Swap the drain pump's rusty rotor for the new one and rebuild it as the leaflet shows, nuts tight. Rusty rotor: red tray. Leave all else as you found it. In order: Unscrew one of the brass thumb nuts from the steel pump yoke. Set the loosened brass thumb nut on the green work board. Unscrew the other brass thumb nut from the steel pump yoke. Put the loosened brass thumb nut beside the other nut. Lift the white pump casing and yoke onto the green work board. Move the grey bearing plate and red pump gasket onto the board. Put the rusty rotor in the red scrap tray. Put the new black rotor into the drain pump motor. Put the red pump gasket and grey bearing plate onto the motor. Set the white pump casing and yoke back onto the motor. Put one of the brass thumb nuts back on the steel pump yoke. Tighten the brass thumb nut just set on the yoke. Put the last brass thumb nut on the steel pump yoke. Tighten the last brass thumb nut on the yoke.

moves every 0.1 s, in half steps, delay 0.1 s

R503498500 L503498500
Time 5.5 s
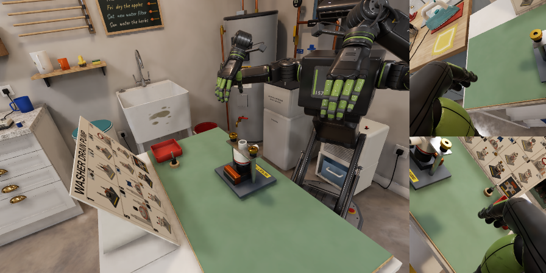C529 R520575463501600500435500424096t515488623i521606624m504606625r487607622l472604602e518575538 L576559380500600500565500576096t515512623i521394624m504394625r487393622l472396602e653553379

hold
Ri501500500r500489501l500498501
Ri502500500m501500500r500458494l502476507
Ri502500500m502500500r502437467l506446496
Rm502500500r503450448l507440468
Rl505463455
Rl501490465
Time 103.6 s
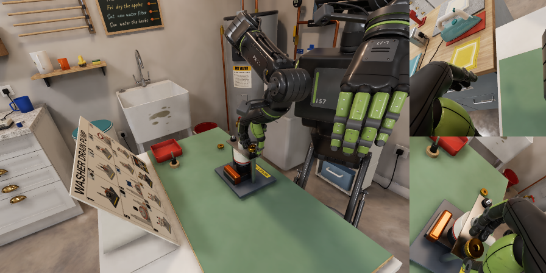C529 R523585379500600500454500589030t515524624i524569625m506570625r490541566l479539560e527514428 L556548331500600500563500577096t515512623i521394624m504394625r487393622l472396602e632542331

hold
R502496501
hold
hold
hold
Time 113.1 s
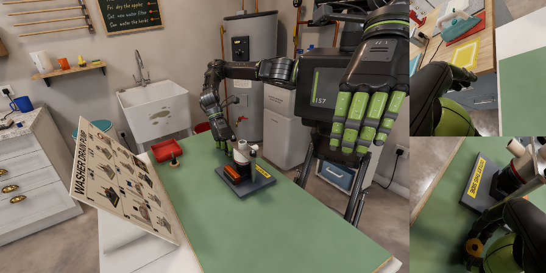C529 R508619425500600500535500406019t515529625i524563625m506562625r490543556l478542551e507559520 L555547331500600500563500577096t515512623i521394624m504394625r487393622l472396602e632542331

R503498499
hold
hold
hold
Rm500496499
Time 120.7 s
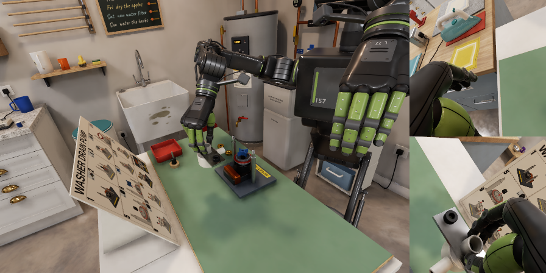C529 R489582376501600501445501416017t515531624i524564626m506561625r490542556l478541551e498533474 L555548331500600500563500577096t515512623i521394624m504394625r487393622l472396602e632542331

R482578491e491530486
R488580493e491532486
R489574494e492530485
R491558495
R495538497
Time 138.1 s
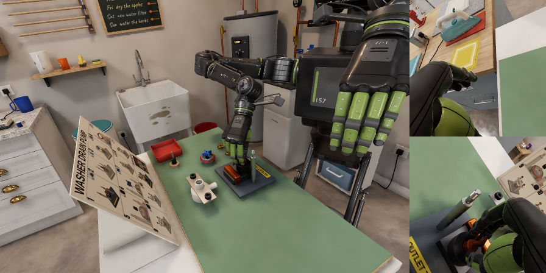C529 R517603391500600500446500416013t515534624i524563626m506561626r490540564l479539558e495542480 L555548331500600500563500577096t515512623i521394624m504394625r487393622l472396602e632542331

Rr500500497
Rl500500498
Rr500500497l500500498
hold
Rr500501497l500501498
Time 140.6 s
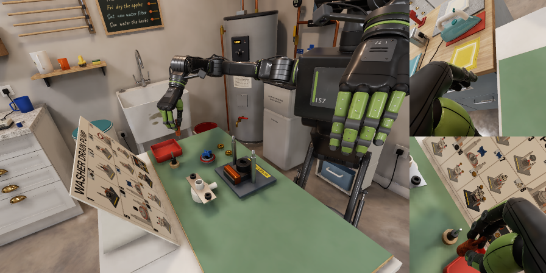C529 R460587429501600500445500416010t515535624i525562626m506557625r490543556l478542551e505554516 L555547331500600500563500577096t515512623i521394624m504394625r487393622l472396602e632542331

R432562545
R445554539i498492497m500499500
R462540529
R477522517
R492506507
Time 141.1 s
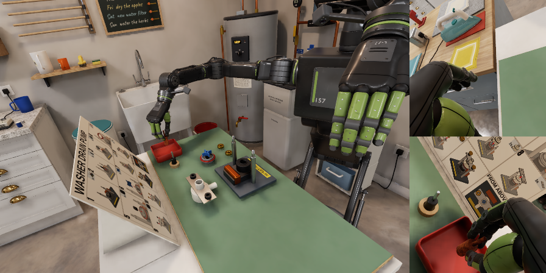C529 R445602439501600500446501416010t515535624i524562625m506558625r490543556l478542551e506557517 L555548331500600500563500577096t515512623i521394624m504394625r487393622l472396602e632542331

hold
hold
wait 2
R504494500
hold
hold
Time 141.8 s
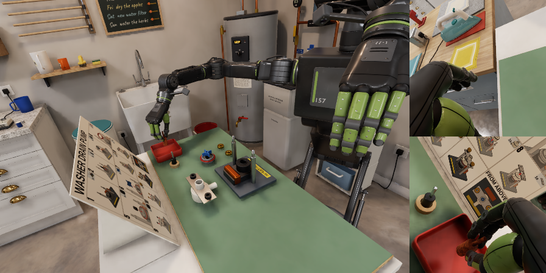C529 R444602439500600500446500416010t515535624i524562625m506558625r490543556l478542551e506557517 L555548331500600500563500577096t515512623i521394624m504394625r487393622l472396602e632542331

Rt503509498
hold
R503498499
R503508499t502508498m500500501
R504520500t502506498i498493498
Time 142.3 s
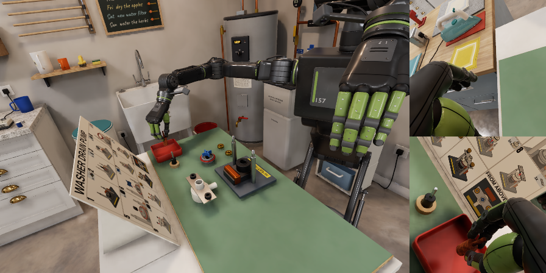C529 R444602439500600500446500416010t516535624i524562625m506557625r490543556l478542551e506557517 L555548331500600500563500577096t515512623i521394624m504394625r487393622l472396602e632542331

R504530502r500500501l500499501
R502536501
R502530501
R504518500
R504506500
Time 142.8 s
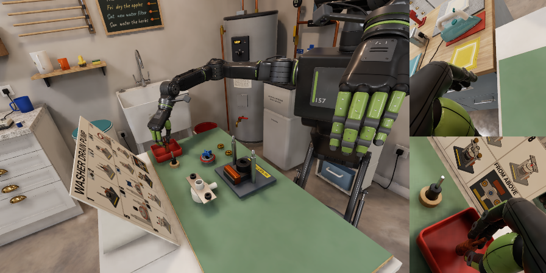C529 R444610439501600500446501416011t516534624i524562626m506557626r490542557l478541552e506558517 L555548331500600500563500577096t515512623i521394624m504394625r487393622l472396602e632542331

hold
hold
R502498501
Rt500505499i499495499
Rt500502500i500498500
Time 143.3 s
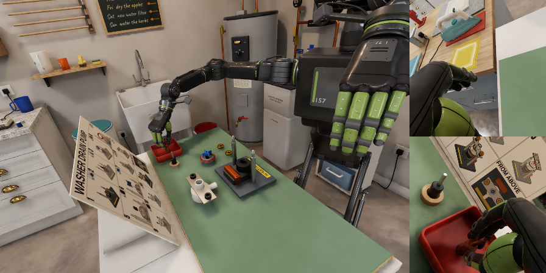C529 R445612439500600500446500416011t516534624i524562626m506557626r490542557l478541552e506558517 L555548331500600500563500577096t515512623i521394624m504394625r487393622l472396602e632542331

R503498499500496500500t500499500i500501500m500501500
R503498499500498500500t500497500i500503500m500504500
R502496501501502503500t500495500i500505500m500506500
R504482500t500491500i500509500m500512500r500500503l500500502
R504462500500502500500t499493500i500504500m500509500r500499504l500500503
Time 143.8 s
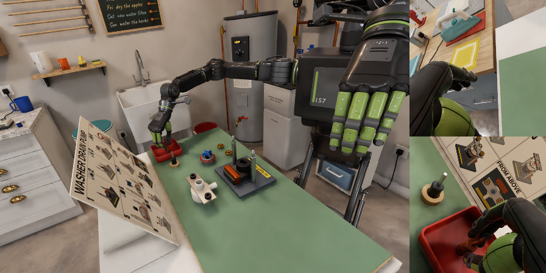C529 R444612439500600500446500416018t516531625i524566626m506561626r490542557l478541552e506558517 L555548331500600500563500577096t515512623i521394624m504394625r487393622l472396602e632542331

R505446498t499496500r500499503l501498505
R506438492r500497504l501499503
R511450479r500498504
R515468463l500500502
R521484443r500500502
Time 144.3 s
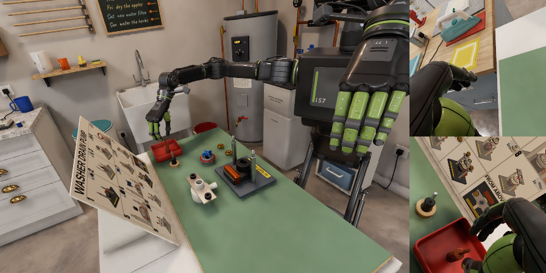C529 R445600437500600500445500416031t515524625i524570626m506570626r490540563l478540557e505557517 L555547331500600500563500577096t515512623i521394624m504394625r487393622l472396602e632542331

R527494428
R530500423r500501501l501500501
R530502427r500501501e482484458
R523508444
R516514466l500499501
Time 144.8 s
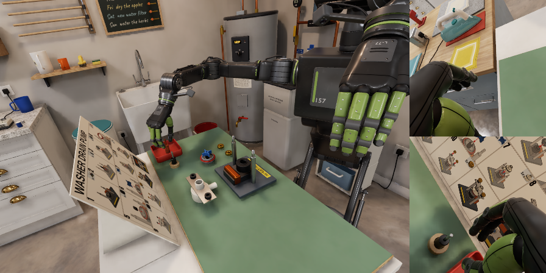C529 R452599418500600501445501416031t515524625i524570626m506570626r490540566l479540559e500553505 L555548331500600500563500577096t515512623i521394624m504394625r487393622l472396602e632542331

R510512485
hold
hold
hold
R506510501
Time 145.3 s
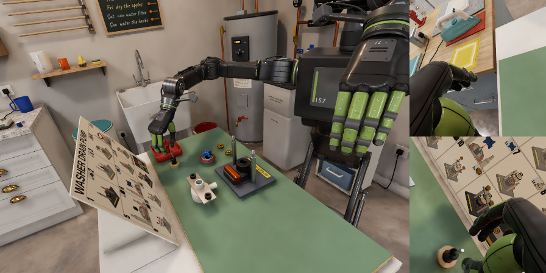C529 R453601415500600501445500416031t515524625i524570626m506570626r490540566l479539560e499553504 L555547331500600500563500577096t515512623i521394624m504394625r487393622l472396602e632542331

R511524501
R514536503
R514542503
R512538504
R506524501
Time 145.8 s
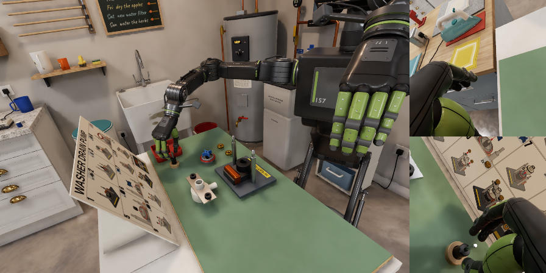C529 R455609415500600501445500416031t515524625i524570626m506570626r490540566l479539560e499555505 L555548331500600500563500577096t515512623i521394624m504394625r487393622l472396602e632542331

R504510500
hold
hold
R502496501
Rt500506500i500493500m500494500
hold
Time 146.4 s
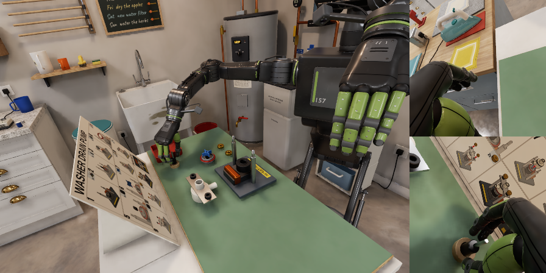C529 R456613415500600501445500416030t515524625i524570626m506570626r490540566l479539560e500556505 L555548331500600500563500577096t515512623i521394624m504394625r487393622l472396602e632542331

Rt500506499i500493499m500494499
Rt500505499i500493499m500494499
Rt500504500i500494500m500494500
Ri500497500m500495500
Rt500498500i499501500m500495500
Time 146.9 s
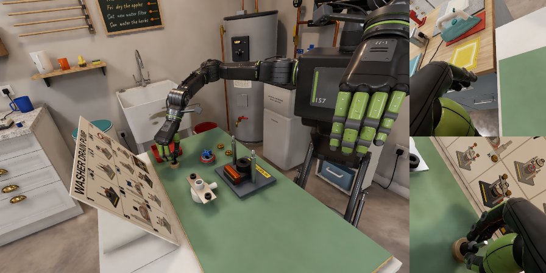C529 R456612415500600500445500416013t515531625i524560626m506560626r490540566l479539560e500556505 L555548331500600500563500577096t515512623i521394624m504394625r487393622l472396602e632542331

Rt500503499i499497499m500499499
Rt500508498i499494499m500498499r500500499l500501498
Rt501510498r500500497l501500497
Rm500497499l501500497
Rt501508498i499495498r500500497l501500497
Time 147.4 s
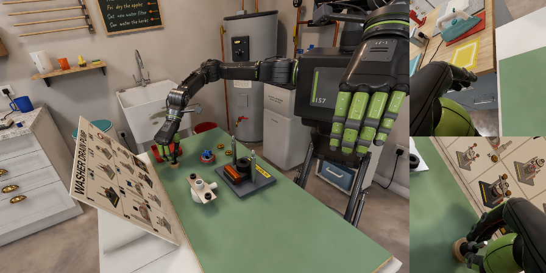C529 R456612415500600500445500416012t515532624i524559626m506559626r490540564l479539558e500556505 L555548331500600500563500577096t515512623i521394624m504394625r487393622l472396602e632542331

Ri499494498r500500497
Rr500500497l500500498
Rr500500497l500500498
Rm499496498l500501498
Rt501508498r500501498l500501498
hold
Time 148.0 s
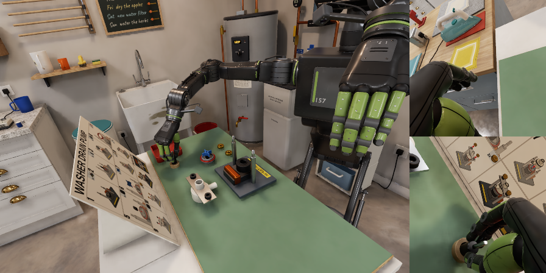C529 R456612415500600500445500416011t515532624i524559626m506558625r491540559l479540553e500556505 L555548331500600500563500577096t515512623i521394624m504394625r487393622l472396602e632542331

Rt501509498r499501498l500501498
Ri498493498
R503500499r500501499l500501499
Rt501509497r500501499
hold
Rt502510497i499493497r500501499
hold
R504488500
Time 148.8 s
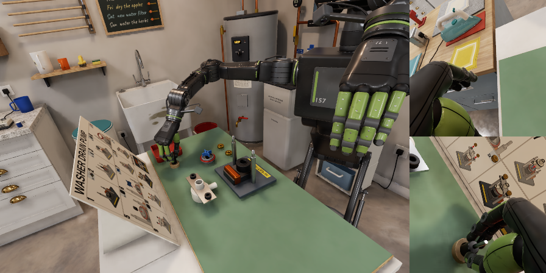C529 R456613415500600500445500416011t515532624i524559626m506558625r490542556l478541551e499556505 L555548331500600500563500577096t515512623i521394624m504394625r487393622l472396602e632542331

R507468499
R518440496
R535420489
R548408483500498500500
R552404480e498472490
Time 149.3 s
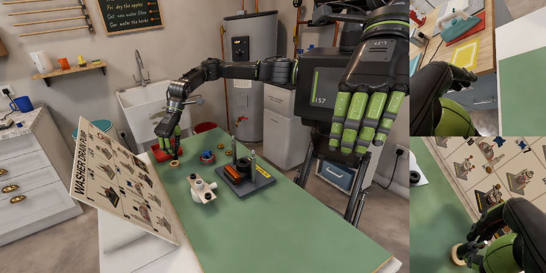C529 R459602414500600500445500417011t515532624i524559626m506558625r490543556l478541551e500554506 L555548331500600500563500577096t515512623i521394624m504394625r487393622l472396602e632542331

R558408477
R568420475
R582440469
R594464464
R600484463501500498500
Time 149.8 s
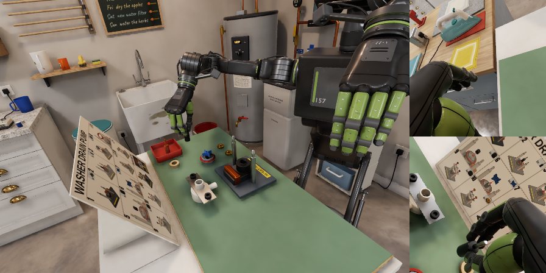C529 R476581407499600500445500416011t515532624i524559626m506558625r490543556l478542551e499548502 L555548331500600500563500577096t515512623i521394624m504394625r487393622l472396602e632542331

R605492461e492474464
R603496460e492470460
R603498460e493470446
R599508464e494474444
R588522468
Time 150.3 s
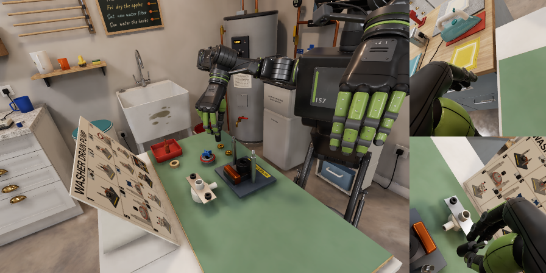C529 R502579397499600500445500416011t515532624i524559626m506558625r490543556l478542551e497541492 L555548331500600500563500577096t515512623i521394624m504394625r487393622l472396602e632542331

R568542475
R544558485499498497500
R522560493
R510552498t501510497i498492497m501497499
R506534501500500500500
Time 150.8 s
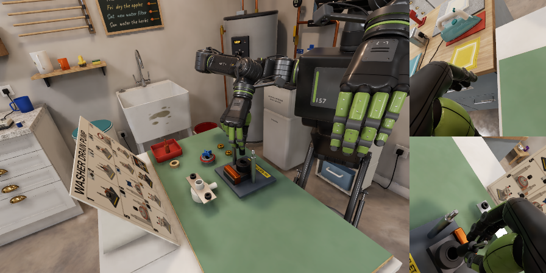C529 R517591391500600500446500416011t515532624i524559626m506558625r490543556l478542551e495541481 L555548331500600500563500577096t515512623i521394624m504394625r487393622l472396602e632542331

R504512500
hold
hold
hold
R500506500
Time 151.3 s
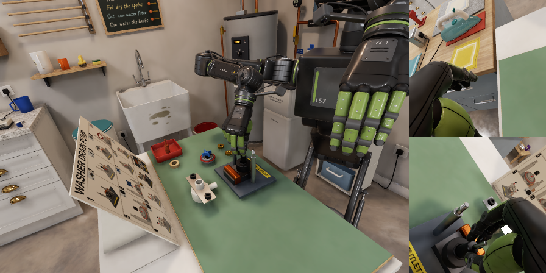C529 R518596391500600500446500416011t515532624i524559625m507558625r490543556l478542551e495543480 L555547331500600500563500577096t515512623i521394624m504394625r487393622l472396602e632542331

R498514499
R500522500e499502497
R502522501
R504522500
R504520502
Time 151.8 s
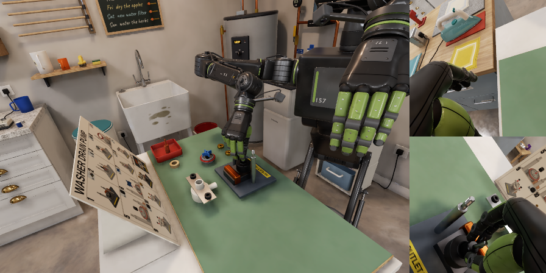C529 R517601391500600500446500416011t515532624i524559625m507558625r490543556l478542551e495544480 L555548331500600500563500577096t515512623i521394624m504394625r487393622l472396602e632542331

R504510502
R502502501
hold
hold
R502500501500498500500t501505499i499496499m500499500
Rt500501500i500500501m500500501
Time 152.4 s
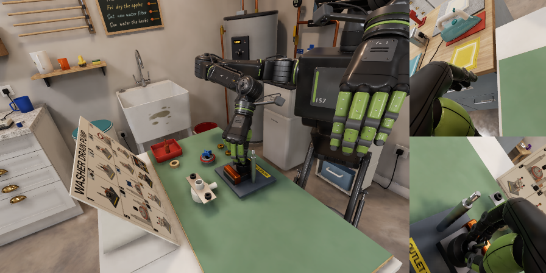C529 R517603391500600500446500416011t515532624i524559625m507558625r490543556l478542551e494545480 L555548331500600500563500577096t515512623i521394624m504394625r487393622l472396602e632542331

Rt500498500i500502500m500502500
R502496501502502501500t500496500i500504500m500505500
R502482501t500490500i500512499m500514500r500499502l500499501
R503460499500502500500t500479500i500524499m500526500r500497503l500499504
R502434501t500476499i500526499m500527500r500498506l500499503
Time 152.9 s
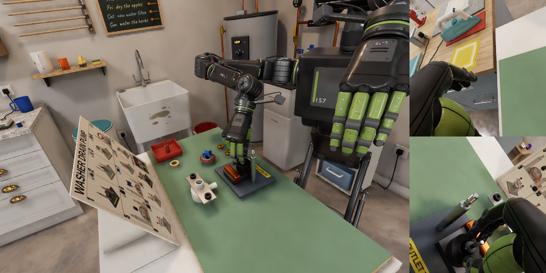C529 R517601391500600500446500416029t515524625i524568626m507567625r490542557l478541552e495545480 L555548331500600500563500577096t515512623i521394624m504394625r487393622l472396602e632542331

R500418504t500483500i500518500r500499504l501499505
R494420511r500500503l501499504
R486432517t500498500r500500502l501499504
R469456533r500500502l500500502e508496545
R448478550r500500502l500500502e509514568
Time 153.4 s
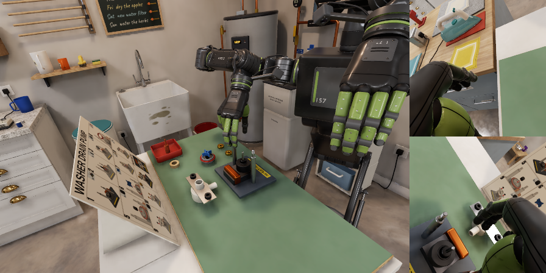C529 R515582393500600500445500416072t515503625i524591625m507590625r490540563l479539558e496539483 L555547331500600500563500577096t515512623i521394624m504394625r487393622l472396602e632542331

R436492563r500500502l500500501e511530581
R432500568499500502500r500500502e516538581
R433510566
R437526562
R452550547
